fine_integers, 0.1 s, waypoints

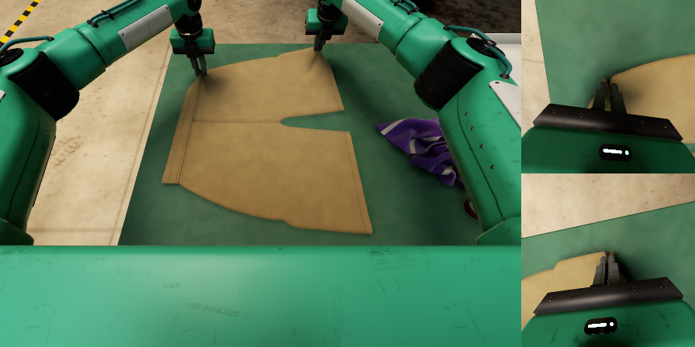R 872 -187 823, 32 -1 -95, -1 -100 0, 4. L 769 185 807, 2 0 -100, 1 -100 0, 10. Base. Head 0 60. Camera 125 0 1304, 49 0 -87, 0 -100 0
87176,-18653,82332,30976,-170,5027,366,76877,18475,80747,31397,179,330,1026,0,0,0,0,10504

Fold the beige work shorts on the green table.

86199,-18649,86725,31057,-35,4878,0,76338,18383,83146,31372,279,-10,505,-13,-17,3,53,10468
